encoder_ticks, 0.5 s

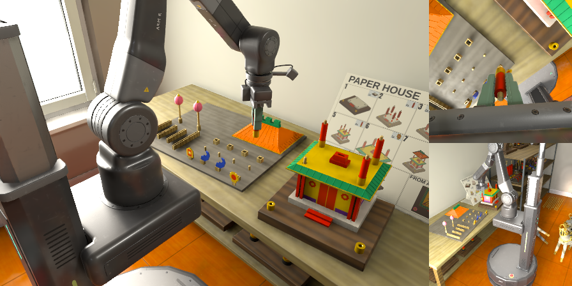R joints 5 26 109 0 44 34, 416 -97 208, 0 1 -100, -64 -77 -1, 15. Torso joints 416. Base. Camera -261 -605 651, 61 61 -52, 70 -72 -2
2108,2348,3291,2053,2551,2432,15,416,0,0,2048

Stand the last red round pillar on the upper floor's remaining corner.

2312,2351,3193,2047,2646,2233,11,416,0,0,2048
